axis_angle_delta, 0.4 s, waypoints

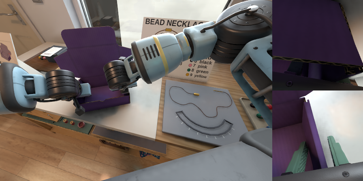R 565 -43 855, 53 -16 -83, -6 -99 14, 40. L 563 179 845, 52 14 -84, -8 99 11, 40. Base. Head -13 49. Camera 214 -17 1227, 64 -14 -76, -22 -98 0

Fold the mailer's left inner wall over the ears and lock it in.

right position: -1.2 0.0 5.2; rotation: 0.33 0.94 0.12 18.1; gripper: 4.3
left position: -0.9 0.4 5.3; rotation: -0.20 0.98 0.01 13.9; gripper: 4.3
base: 0.0 0.0 0.0
